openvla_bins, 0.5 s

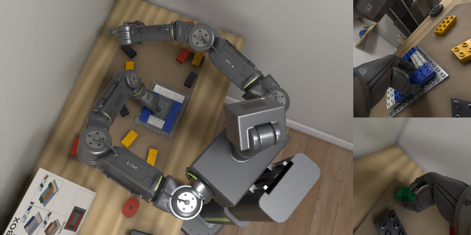R -171 -344 1458, -10 27 96, 39 -88 29, 27, tips 13 18 105, 20 58 105, 6 58 105, -9 35 48, -18 34 43. L -109 -33 1366, -9 27 96, -91 -41 3, 27, tips 12 -18 104, 20 -57 105, 5 -57 105, -8 -36 47, -18 -35 43. Base. Camera 1346, 10 -27 -96

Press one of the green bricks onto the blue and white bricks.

128 128 128 128 128 128 37 128 128 128 128 128 128 128 128 128 128 128 128 128 128 128 128 129 133 128 128 128 34 131 110 117 127 137 124 127 137 124 128 128 129 128 128 128 128 128 128
